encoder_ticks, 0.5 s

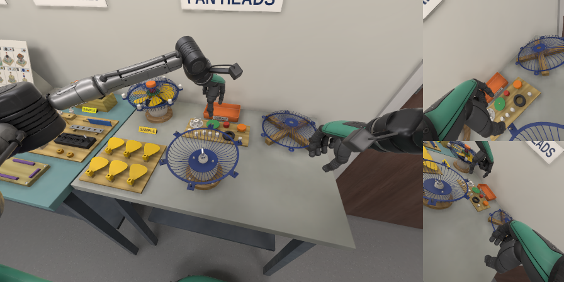R joints 68 72 -64 132 64 -65 36, 427 -174 172, 0 0 -100, 91 42 0, 30, tips 15 24 125, 21 69 126, 4 70 126, -12 70 122, -27 72 109. L joints 82 40 -76 92 58 -68 41, 596 121 168, -1 0 -100, -98 21 1, 40, tips 15 -9 124, 15 -85 125, 6 -43 74, -10 -40 66, -22 -39 60. Torso joints 305. Base. Head 13 42. Camera 109 18 512, 68 17 -72, 22 -97 -2
2821,2869,1315,3545,2775,1310,2458,30,15,24,125,21,69,126,4,70,126,-12,70,122,-27,72,109,2977,2507,1183,3093,2707,1276,2518,40,15,-9,124,15,-85,125,6,-43,74,-10,-40,66,-22,-39,60,305,0,0,2048,2196,2527

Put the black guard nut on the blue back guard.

2821,2866,1315,3542,2777,1309,2455,30,15,24,125,21,69,126,4,70,125,-12,70,121,-27,72,109,2905,2372,1112,2935,2597,1390,2589,40,15,-9,124,15,-85,125,6,-43,75,-10,-40,66,-21,-39,59,305,0,0,2048,2195,2526
